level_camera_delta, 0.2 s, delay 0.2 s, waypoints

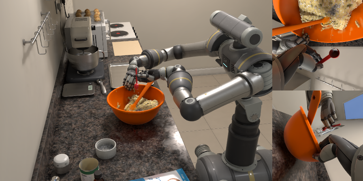R -55 751 1454, -36 71 -61, 21 -57 -79, 0, tips 13 30 104, 17 41 105, 4 43 105, -11 47 102, -24 40 91. L -11 631 1350, -89 -32 -31, 45 -65 -61, 7, tips 13 -28 105, 20 -48 106, 6 -49 105, -8 -36 47, -18 -35 43. Camera 1769, -1 46 89, 100 3 0

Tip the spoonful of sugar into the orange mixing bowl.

R500499499500500500500t502510497i499496498m500495497r500497499l499499500 L506504502494500521493t502487496i499506498m499505498r500500500l500500500
